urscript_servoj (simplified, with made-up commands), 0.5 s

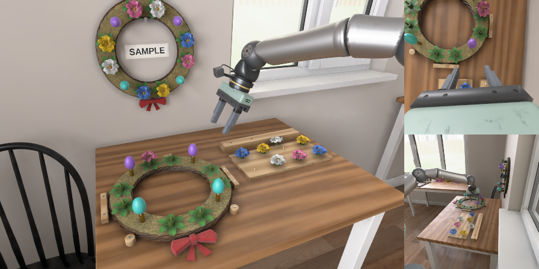R joints -13 49 -36 63 51 64 94, 759 5 141, 32 27 -91, 82 -55 13, 60. Torso joints 410. Base. Camera 483 645 454, 42 -79 -45, -88 -47 0
servoj([-0.2300, 0.8625, -0.6273, 1.1046, 0.8919, 1.1146, 1.6419])
rq_move(116)
set_torso([0.410])
set_base([0.000, 0.000, 0.0000])

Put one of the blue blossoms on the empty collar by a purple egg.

servoj([-0.1462, 0.8870, -0.5990, 1.1684, 0.7631, 1.2572, 1.3648])
set_base([0.000, 0.000, -0.0001])
